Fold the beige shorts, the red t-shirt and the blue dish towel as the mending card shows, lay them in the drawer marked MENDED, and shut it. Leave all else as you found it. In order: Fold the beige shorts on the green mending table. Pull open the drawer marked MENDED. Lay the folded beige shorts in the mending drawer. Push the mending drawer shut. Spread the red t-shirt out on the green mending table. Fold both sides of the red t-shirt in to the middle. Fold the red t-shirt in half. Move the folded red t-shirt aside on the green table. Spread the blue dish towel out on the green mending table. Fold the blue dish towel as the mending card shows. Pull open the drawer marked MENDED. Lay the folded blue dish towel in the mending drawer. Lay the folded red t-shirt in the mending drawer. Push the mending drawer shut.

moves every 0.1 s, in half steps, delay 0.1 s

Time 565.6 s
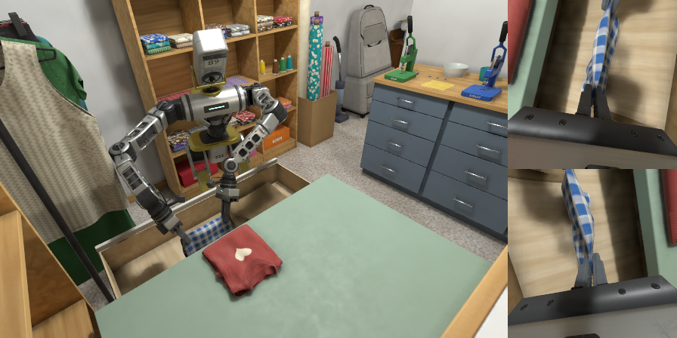C535 R427704428547587489555461427005e360645493 L457704451483581444444539574007e515625524

R481532525507500505500 L482532527507500505500
R481532523508500507500 L483530524508500507500
R484530522512500508500 L484530522510500508500
R484530520512500508500e506496496 L487530519512500508500
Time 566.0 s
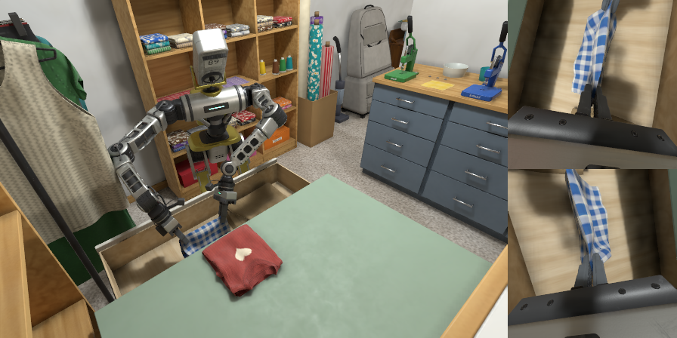C535 R422710433544590493557467425005e358646495 L453711457480583449443533575007e514629524

R485530518512500508500e508500496 L487530519512500508500
R488530517511500510500 L488530517512500508500
R488528515511500510500 L488528517510500508500
R492518510 L492518510507500505500
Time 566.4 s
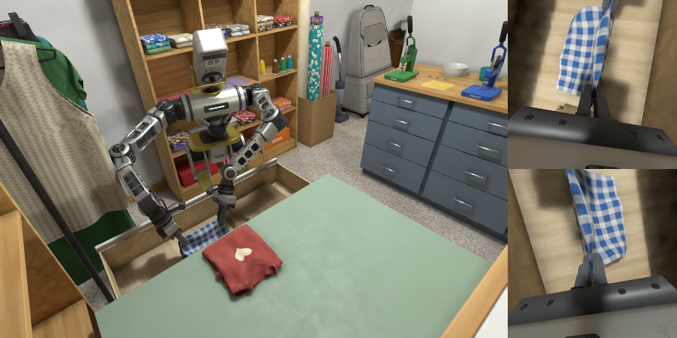C535 R419718438537593502559478422005e360647494 L450718461474586457441521578006e514635524

hold
hold
hold
hold
R500500500502500501510 L500500500500500500507
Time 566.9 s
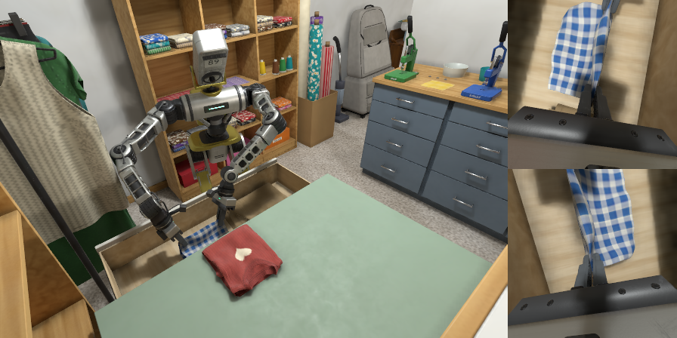C535 R418719439536593504559481422005e360648494 L449719462473587459441519578006e514636524

R500500500502500501509
R499500502500500500512 L499500502502500501514
R497500503500500500500 L499500504
R497500503502500501515 L499500504501500503513
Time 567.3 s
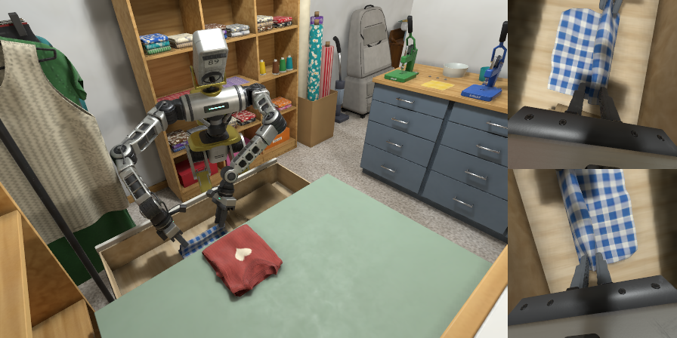C535 R418719439535593504559481422027e360648494 L449719462473587459441518579027e514636524

hold
R499496502501500503500 L497500501
R499488504498500506500 L497492503
R497476503493502508500 L499482504499500497503
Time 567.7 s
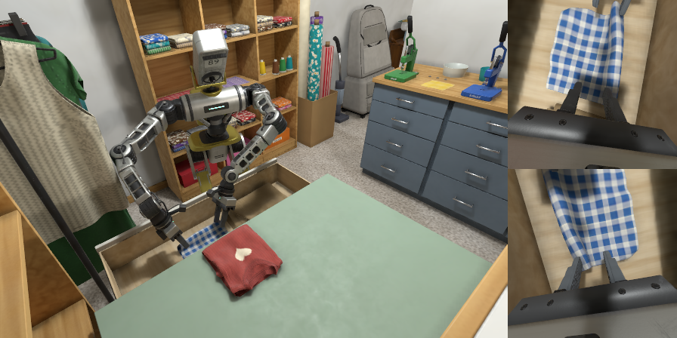C535 R418719439534594505559483421040e360647494 L449719463472587460441517579040e514636524

R497464503492502510500 L501470504497500497500
R499454504492502510500 L499462504
R499458502493502508500e491486501 L501456504498500499500e506462502
R499468502492502510494e494480500 L501454504497500497505
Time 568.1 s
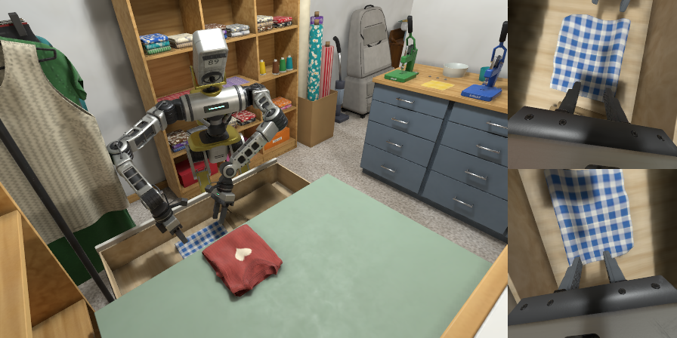C535 R417711440527596499559482422040e356642495 L449712464473587458441519578043e515630524

R503482499492502510500e498482499 L506452500494500494500
R508492494488502511493e506486494 L511450498490500492504
R516498491486504510500 L519446494486500491500
R521498488486504510494 L524444492486500491504
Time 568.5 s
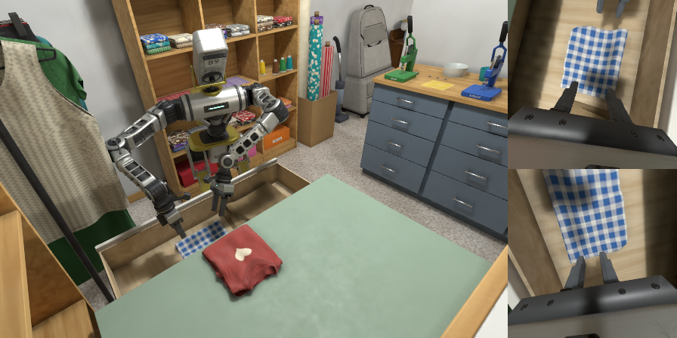C535 R418707440521597493559481422027e357640494 L450703464476586454442525577052e516623525

R524498485487502508500 L530444487486500491500
R526498486487502508493 L531448485487500489504
R524498487486504510500 L531454484487500489500
R523500489486502510496 L529460485489500490504
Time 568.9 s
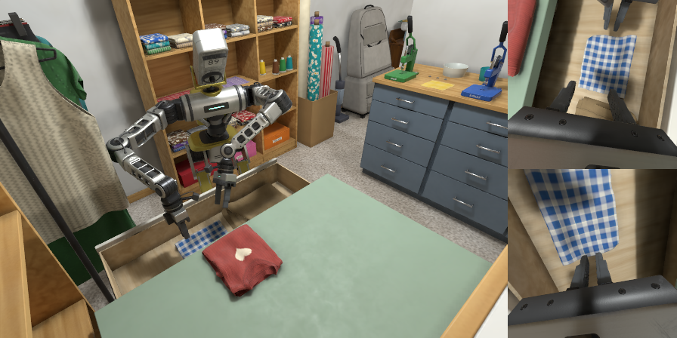C535 R424707437514597481559477423014e362639491 L456690461483581445445539574060e520613528

R520504492488502509500 L527470484490500492500
R517508495492502506500 L526476482490500492503
R514512496494500504500 L526482482490500492500
R513518498494500504490 L524482479491498495503
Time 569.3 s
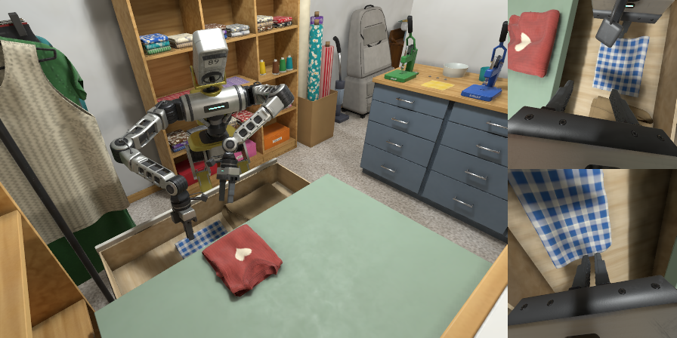C535 R428708435508596473559474424010e366639490 L462684458488578438447548570067e522610530

R513522500494502506500 L524488479491498495500e501488504
R511524500 L524492479492500493500e501494503
R506514500497500503500 L514496486e500500500
R502506501
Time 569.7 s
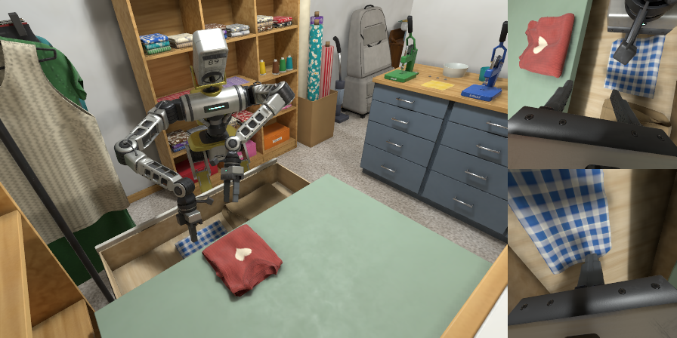C535 R430712435504595470560473424000e369641489 L467682453492574434449554567070e523609530

L500500500
hold
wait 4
R498502499
hold
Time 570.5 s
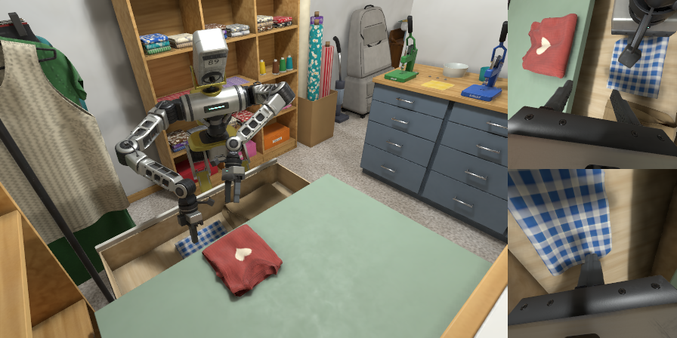C535 R430713435504595469560473425000e369641489 L468682453492574434449554567070e523609530

hold
hold
R499512497
R496524494
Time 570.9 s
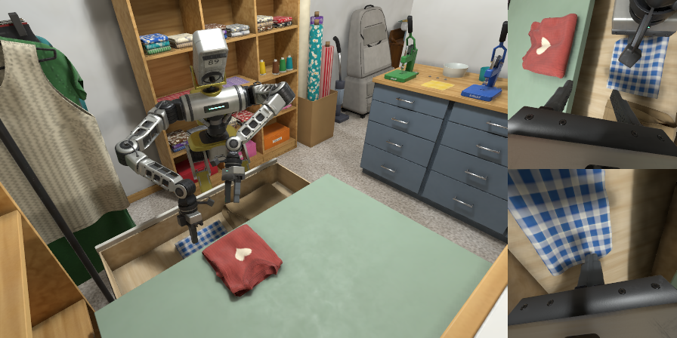C535 R430713435504595469560473425000e369641489 L468682453492574434449554567070e523609530

R493530495
R495526496
R497522497
R499518497
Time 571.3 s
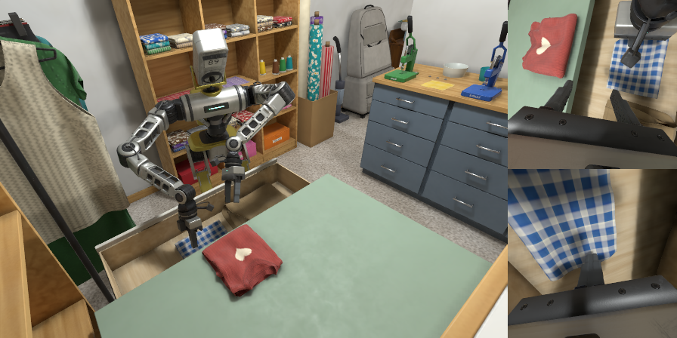C535 R429719434504595469560473425000e370643489 L468682453492574434449554567070e523609530

R499514497
R500510500
R500508500
R500508500
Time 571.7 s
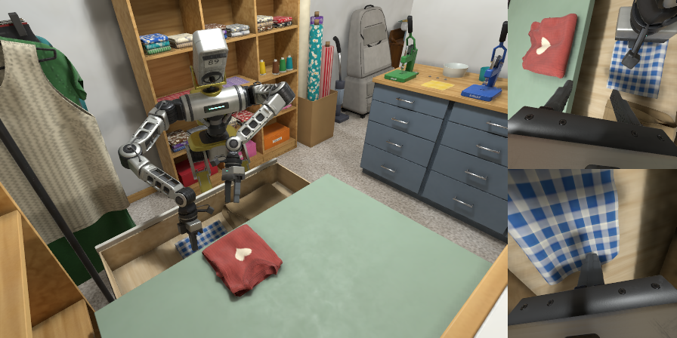C535 R428722433504595469560473425000e371645489 L468682453492574434449554567070e523609530

R500508500
hold
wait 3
R500502500
R500504500
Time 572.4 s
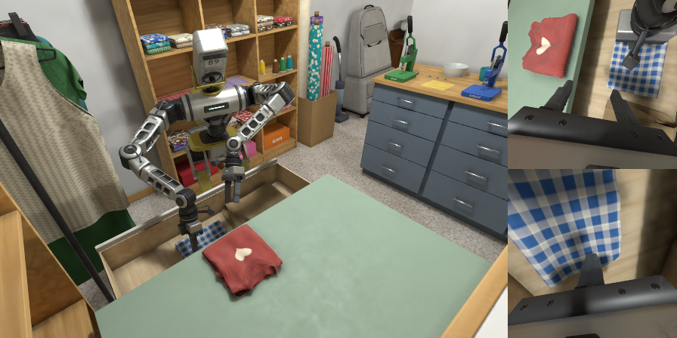C535 R428723434504595469560473425000e371646489 L468682453492574434449554567070e523609530

R500504500
hold
hold
R500502500
R500504500
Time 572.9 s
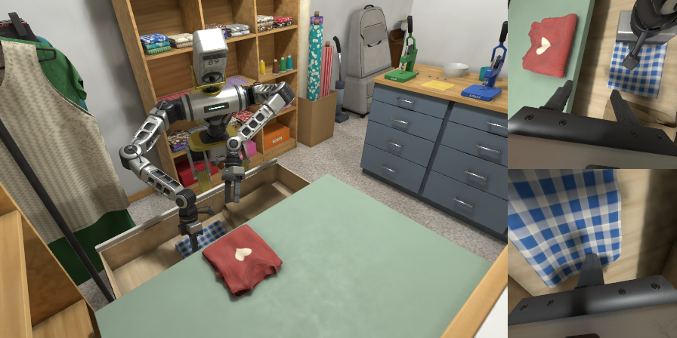C535 R428724433504595469560473425000e371646489 L468682453492574434449554567070e523609530

R500504500
hold
hold
R500502500
R500504500
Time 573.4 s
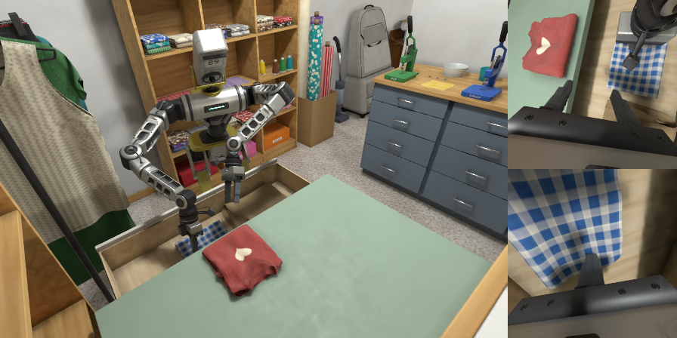C535 R428724433504595469560473425000e371646489 L468682453492574434449554567070e523609530

R500504500
hold
hold
R500502500
R500504500
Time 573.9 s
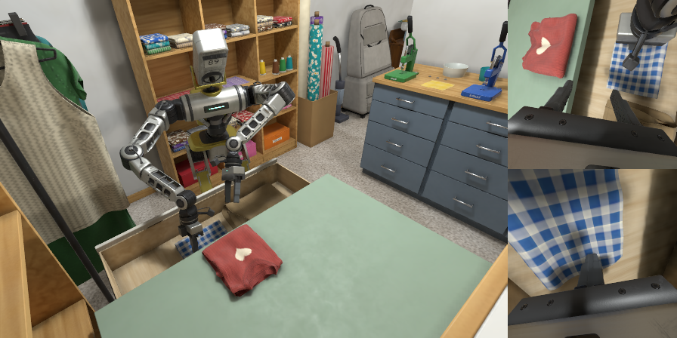C535 R428725433504595469560473425000e371646489 L468682453492574434449554567070e523609530

R500504500
hold
hold
R499506502
R499512502
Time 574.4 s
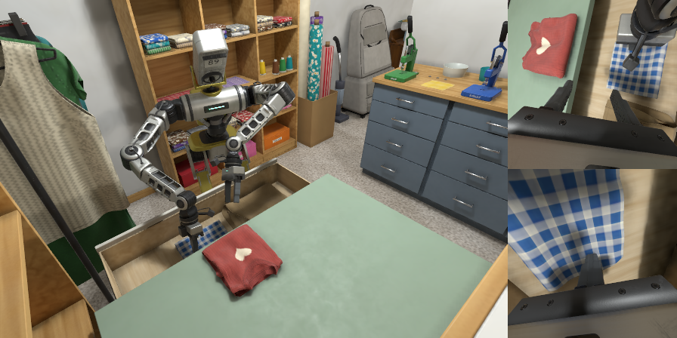C535 R428725433504595469560473425000e372647489 L468682453492574434449554567070e523609530

R499514502
R499512502
R497512501
R497512501
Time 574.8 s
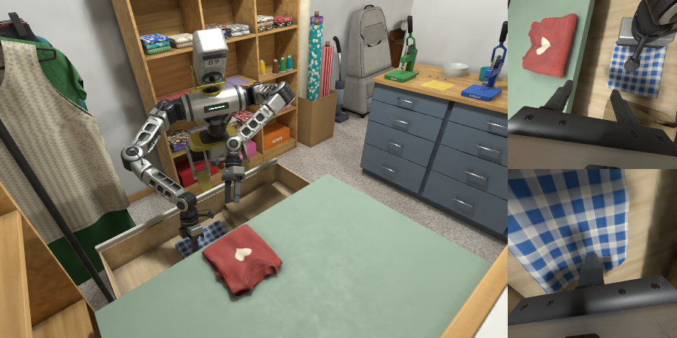C535 R428728434504595469560473425000e372648490 L468682453492574434449554567070e523609530

hold
hold
hold
R500502500
R500504500
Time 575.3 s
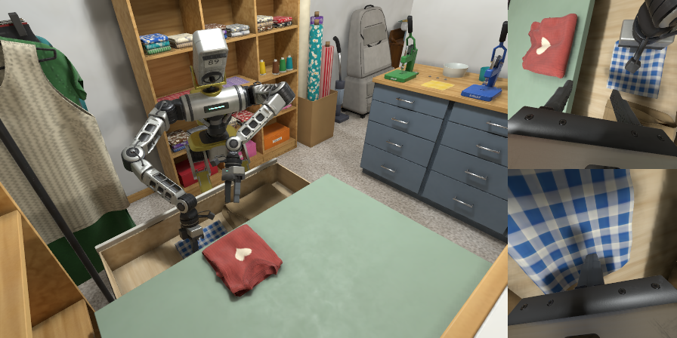C535 R428730434504595469560473425000e372649490 L468682453492574434449554567070e523609530

hold
R500504500
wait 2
R488504492 L500500500
R476502483
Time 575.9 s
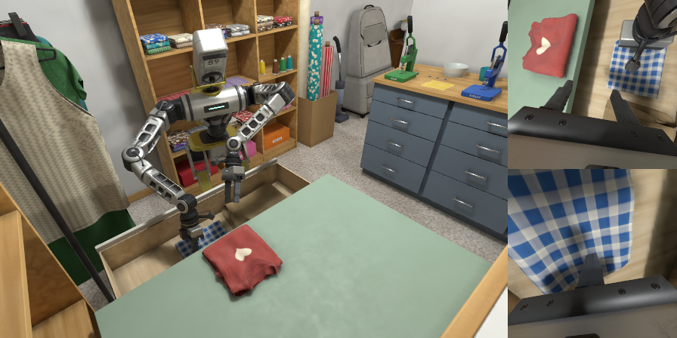C535 R428730434504595469560473425000e372649490 L468681453492574434449554567070e523609530

R468504478
R466504475
R464502475
R464502475
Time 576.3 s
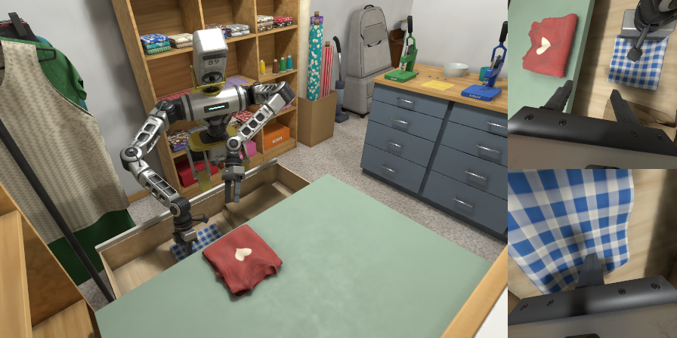C535 R422730429504595469560473425000e370649490 L468681453492574434449554567070e523609530

R464504475497500501500
R463502472496500501500
R459502471495502502500
R459504471495502502500
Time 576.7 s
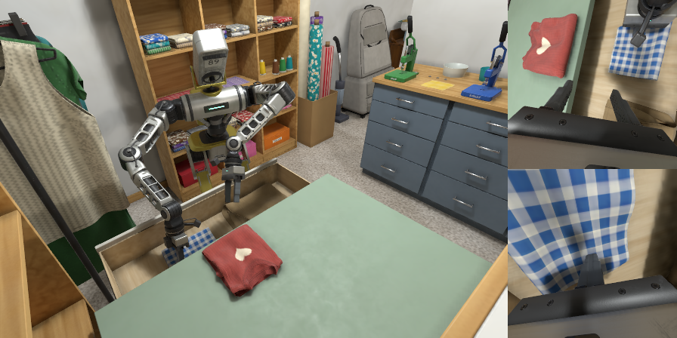C535 R415730424504595468560472425000e369649491 L468681453492574434449554567070e523609530

R461502471496500501500
R458502470496500501500
R458504468495500502500
R458502468495500502500
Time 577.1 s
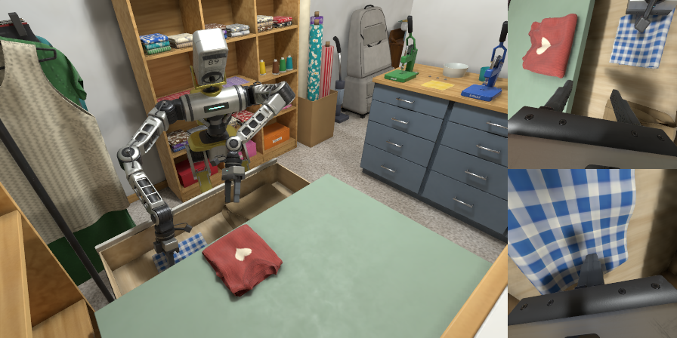C535 R405730417503593464560469426000e367649491 L468681453492574434449554567070e523609530

R456502468496500501500
R454502467496502501500
R454502467495502502500
R455502465493500502500
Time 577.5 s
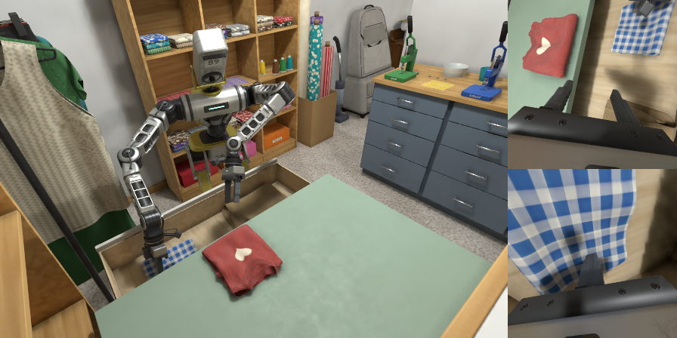C535 R398730411502592461560468427000e367650492 L468681453492574434449554567070e523609530

R453502464
R455502465496500501500
R472502477
hold
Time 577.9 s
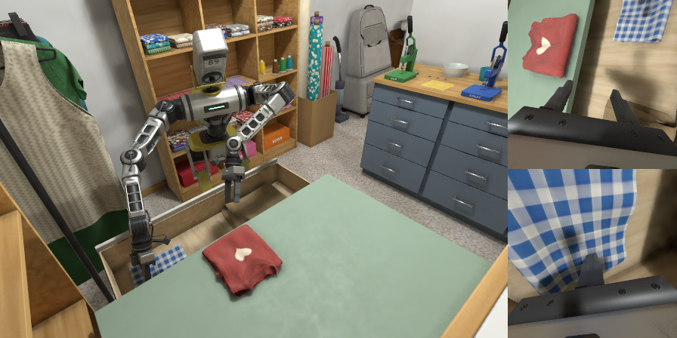C535 R388729404502591458560465428000e370652491 L468681453492574434449554567070e523609530

hold
hold
R502486501499500502510
R503470503
R505458504
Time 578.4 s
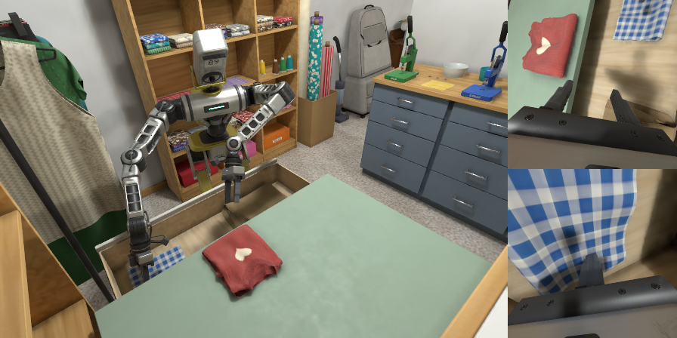C535 R388729404502591458560466428000e369652491 L468681453492574434449554567070e523609530

R507456505501500498509
R514450507502500494500
R522444510503498491509
R529436513504496489500
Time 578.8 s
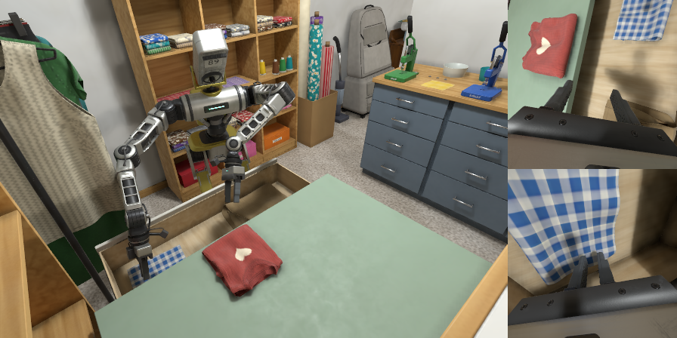C535 R390719405503591458560465428019e364646492 L468681453492574434449554567070e523609530

R538432513504498489508
R545432516504498489500
R552436516504498489509e494466498
R554440515505498487500e502474494
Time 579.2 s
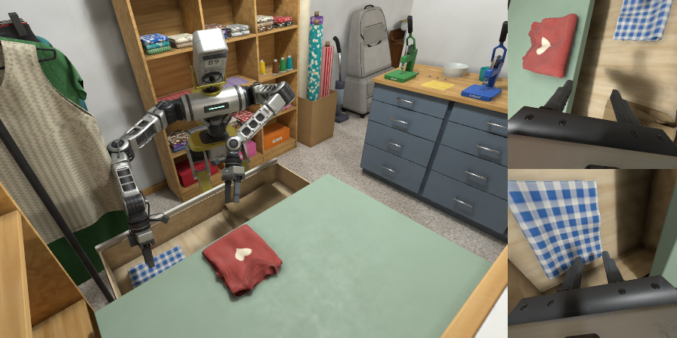C535 R397705408511591461558462428036e360641493 L468681453492574434449554567070e523609530

R554446515505496487506e504480495 L501500498498500499503
R555454511503494486500 L503502492
R559458508502494484506 L503502484497500497500
R566462504502494482500 L509502469495500496500
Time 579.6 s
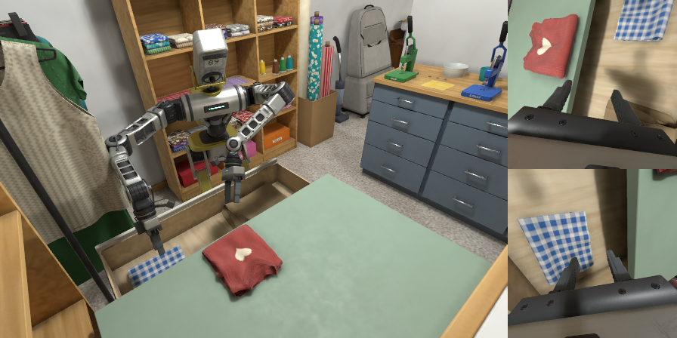C535 R411692411522590464556458429057e361635492 L468682452492574433450555567073e522609530

R570464501500492481507 L513504458495500496500
R573466498500492481500 L516506450495500496500
R572472496500494481506 L517504447495500496503
R568480494500494481500 L516506448494500498500
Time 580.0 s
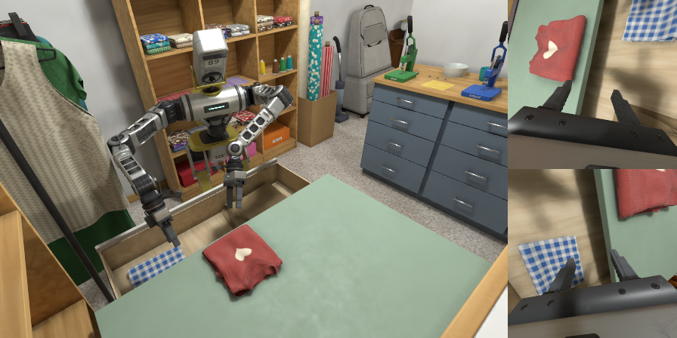C535 R424685411535587466554452431064e364635490 L470682444494572431451559565073e520612528

R562488492500492483500 L516506455494500498500
R556496492500492483500 L513510464e482518490
R550504490499492485504 L511510468e482514491
R544514490500494487500 L510516472
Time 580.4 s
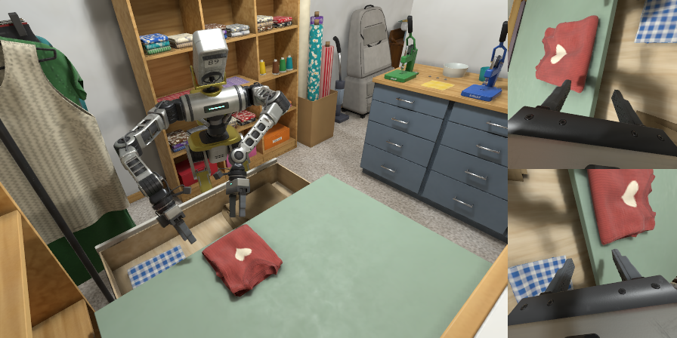C535 R437682410548582468550445434070e372637488 L474684434495570429452561563076e517617526

R543518488500494487500 L512518472
R541526487500492487500 L509520474
R534530487500492487500 L508520477
R520522492 L505514487
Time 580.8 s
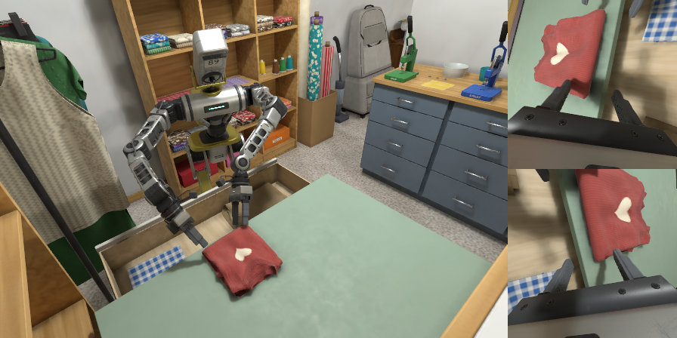C535 R446686407557577471548440436074e380641486 L476688428495570429452561563076e514622524

R508508496499500497503 L501504496
hold
hold
hold
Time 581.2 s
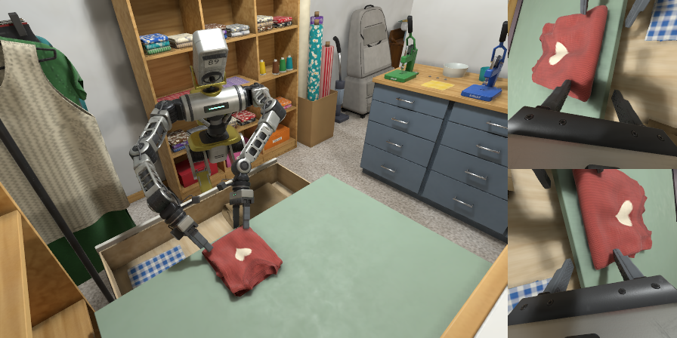C535 R449689406560575472547438437074e384643486 L476689427495570428452561563076e513624524

R500498500500500500503
hold
hold
hold
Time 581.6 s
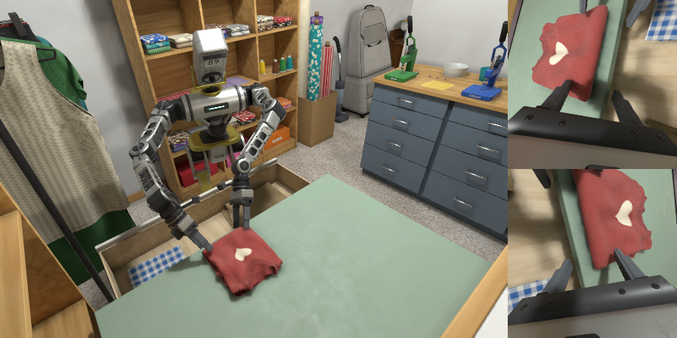C535 R449689406560575472547438437077e384643486 L476689427495570428452561563076e513624524

R499506502 L500504500
R499512502500500500497 L499508502
R499514504 L497512503
R501512504 L497512503
R501514504 L497512501
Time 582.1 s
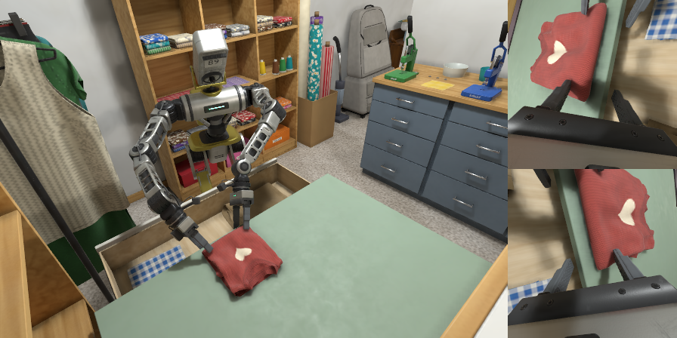C535 R449691407560575472547438437074e383644486 L476691427495570428452561563076e513625524

R501514503 L499510502
R501514503 L499510502
R501512503 L499510502
R499508502 L499508502
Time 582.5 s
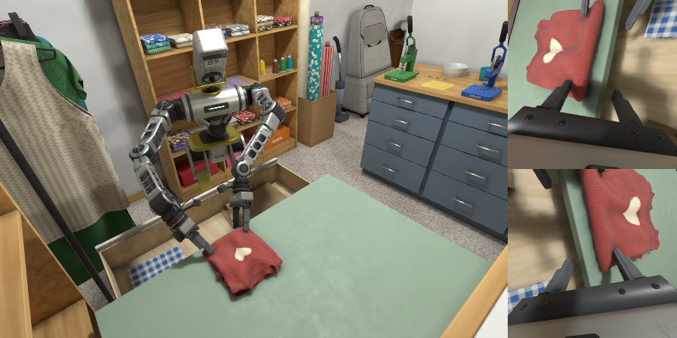C535 R449693407560575472547438437074e383645487 L476693428495570428452561563076e513626524

hold
hold
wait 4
R499502502
R495502509 L494500506
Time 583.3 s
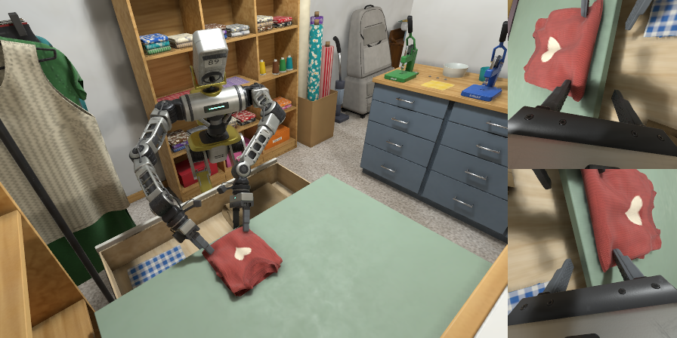C535 R449694407560575472547438437074e383646487 L476694428495570428452561563076e513626524

R489500513500500500497 L489500513500500500495
R488500517 L488498517
R488500517502500501497 L488498517
R488500515 L488498515
